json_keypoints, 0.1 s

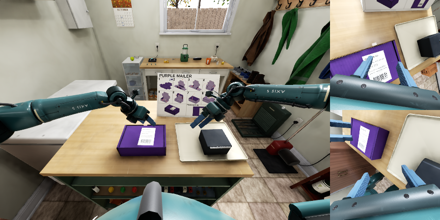R 453 -191 165, -7 62 -78, 46 -67 -58, 84. L 511 42 147, 19 -45 -87, -58 -77 27, 62. Base. Camera 114 -7 539, 78 -7 -62, -9 -100 0
{"right": {"points": [460.9, -265.7, 258.8, 429.0, -156.3, 194.9, 476.9, -226.2, 135.3]}, "left": {"points": [488.9, 96.6, 251.6, 487.6, 10.7, 158.3, 535.4, 73.9, 135.8]}, "base": [0.0, 0.0, 0.000]}

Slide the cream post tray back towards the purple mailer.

{"right": {"points": [464.9, -325.8, 268.2, 408.8, -235.4, 186.5, 491.4, -307.2, 138.1]}, "left": {"points": [485.6, 77.1, 257.8, 464.7, -7.6, 157.3, 546.9, 71.4, 139.8]}}
